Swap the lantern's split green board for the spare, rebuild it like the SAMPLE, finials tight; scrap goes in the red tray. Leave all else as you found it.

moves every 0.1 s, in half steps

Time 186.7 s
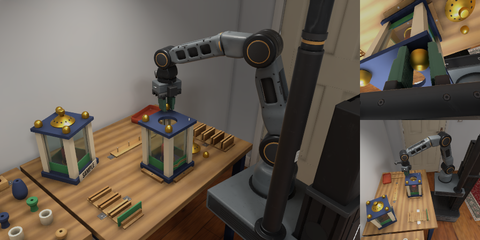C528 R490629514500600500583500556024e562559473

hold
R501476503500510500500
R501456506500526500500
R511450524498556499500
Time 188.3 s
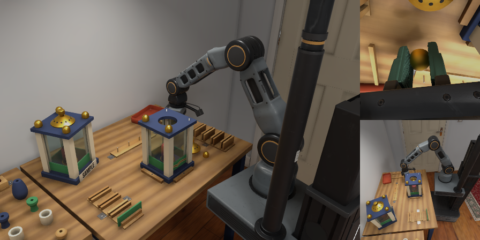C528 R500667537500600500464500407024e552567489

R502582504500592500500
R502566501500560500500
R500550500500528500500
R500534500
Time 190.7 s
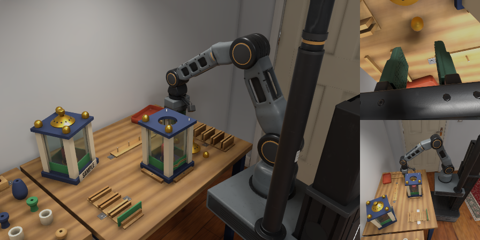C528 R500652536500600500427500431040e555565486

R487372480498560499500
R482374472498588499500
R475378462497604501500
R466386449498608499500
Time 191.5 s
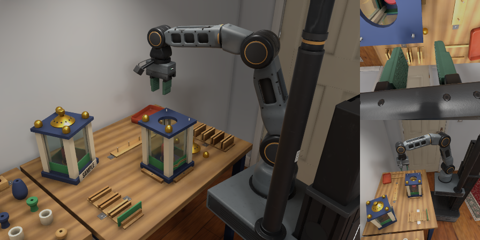C528 R483611511500600500422500562040e559559473

R434520400498604499500
R442542410500598500500
R457554434499580502500
R474550459499556502500
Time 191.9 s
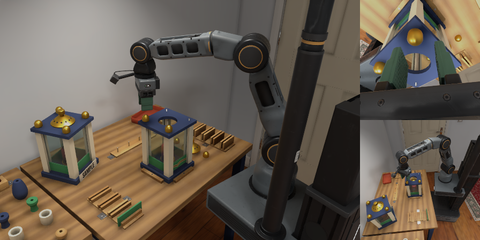C528 R472620494500600501475499597040e553561470

R488532482497530501500
hold
R500502500500502500500
hold
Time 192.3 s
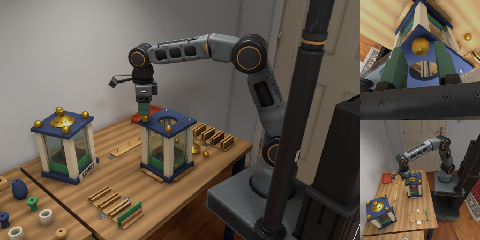C528 R471622493500600500484500599040e552562469

R500500500
R500502500
R506520502
R511538502
R508540503
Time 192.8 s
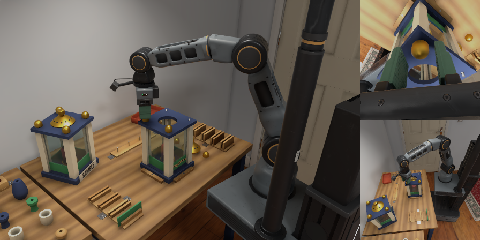C528 R472627493500600500484500599040e552562469

R503532502500500500460
R502518501
hold
R500500500
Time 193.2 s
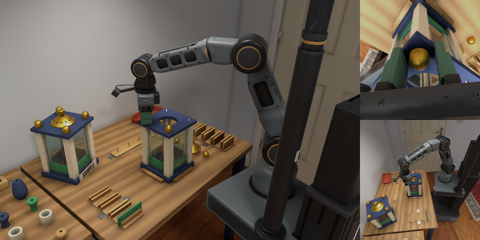C528 R473631493500600500484500599040e552562470

hold
hold
hold
hold
hold
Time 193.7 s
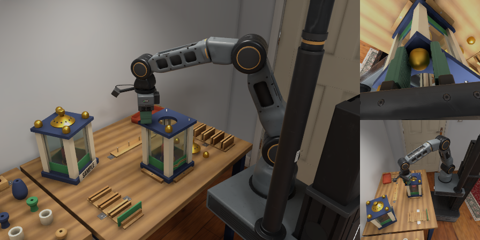C528 R473631493500600500484500599027e552562470

hold
R500500500500492500500
R500500500500450500500
R500500500502404501500
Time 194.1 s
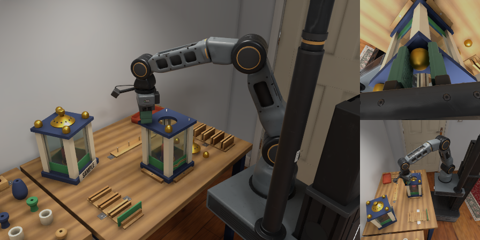C528 R473631493500600500469500595025e552562470

R500500500502382501500
R500500500502378501500
R500500500502380501500
R502500501501380503500
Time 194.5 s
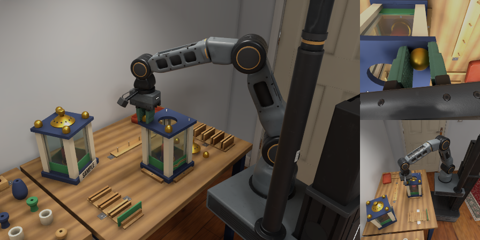C528 R473631493500600500407500537025e552562470

R502500501499378502500
R503500499502378501500
R503500499502378501500
R503500499500378500500
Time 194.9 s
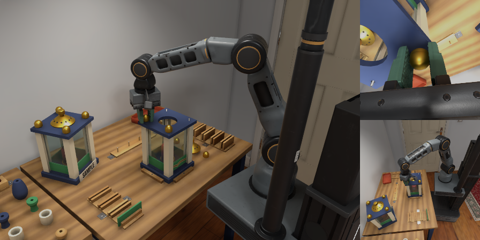C528 R472631493500600500413500451025e552562470

R502500501500378500500
R502500501500378500500
R503500502502380501500
R503500502502380501500
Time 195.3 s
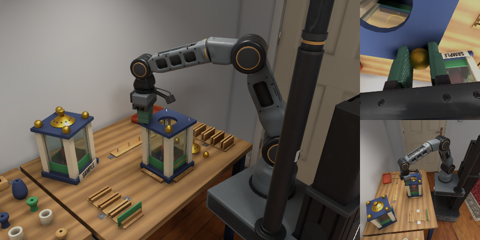C528 R472631493500600500484500401025e552562470

R503500502500378500500
R503500502500378500500
R503500502502378501500
R503500502502378501500
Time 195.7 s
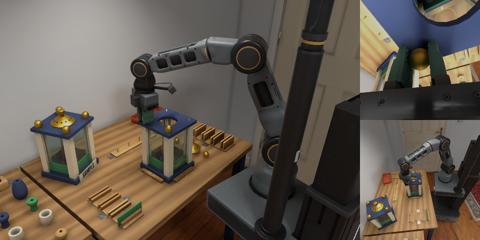C528 R472631493500600500567500426025e552562470

R503500502502378501500
R503500502502380501500
R502500504502380501500
R502500504502378501500
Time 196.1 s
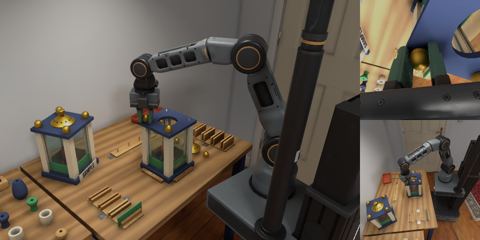C528 R473631493500600500600500506025e552562470

R501500503501378503500
R501500503501386503500
R501500503501428503500
hold
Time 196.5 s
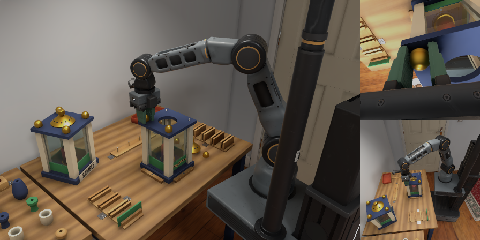C528 R473631493500600500569500573025e552562470

hold
hold
R501500503502500501510
R501500503502500501508
hold
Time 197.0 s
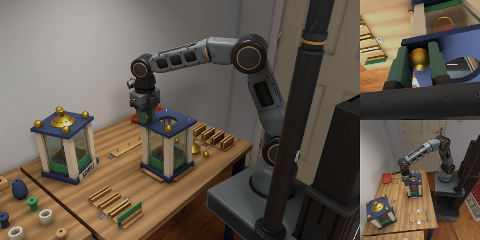C528 R473631493500600501567499574030e552562469

R499500502499502502500
R500500500499528502500
R500500500500574500500
R500498500498608499500
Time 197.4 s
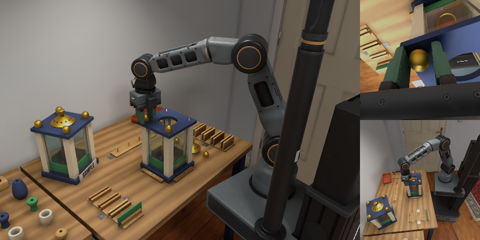C528 R473631493499600500583500555033e552562470

R500498500498620499500
R502500501498622499500
R500500500500622500500
R500500500500622500500
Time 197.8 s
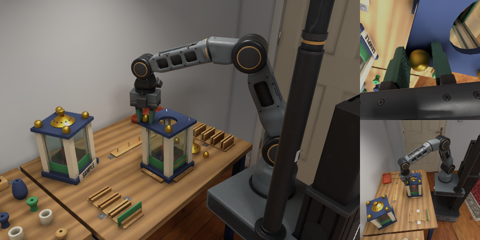C528 R473631493499600500595501470033e552562470

R500500500498622499500
R500500500498622499500
R500500500498622499500
R500500500498620499500
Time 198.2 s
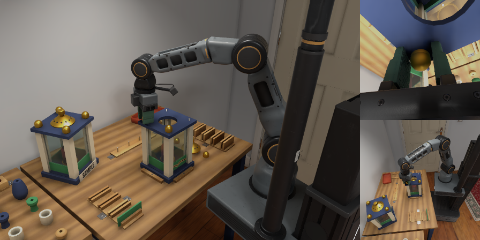C528 R473631493499600500536500407033e552562470

R500500500498620499500
R500500500498622499500
R500500500498622499500
R502500501500622500500
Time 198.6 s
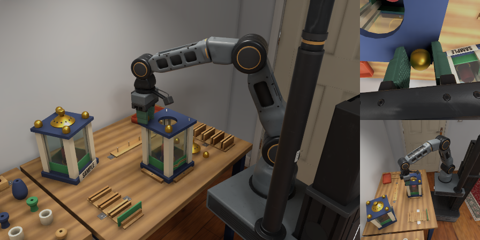C528 R473631493500600500450500414033e552562470

R502500501500622500500
R500498500498620499500
R500500500498620499500
R500500500498622499500
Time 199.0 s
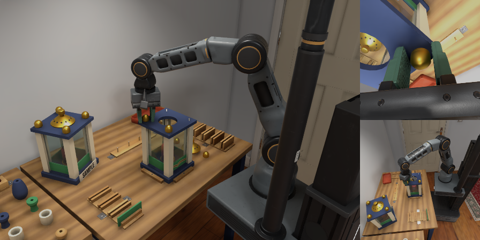C528 R473631493500600500401500485033e552562470

R500500500498622499500
R500500500500620500500
R500500500500620500500
R500500500498622499500
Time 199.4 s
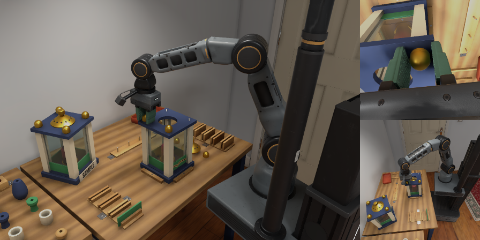C528 R473631493499600500426499568033e552562469

R500500500498622499500
R500500500500594500467
R500498500500548500500
hold
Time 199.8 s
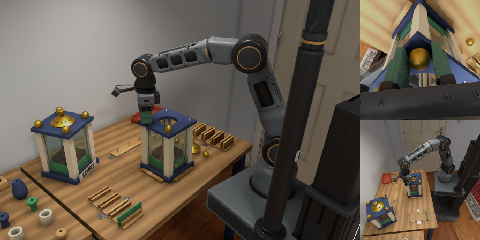C528 R473631493499600500483500599033e552562470

hold
hold
hold
R502500501500472500500
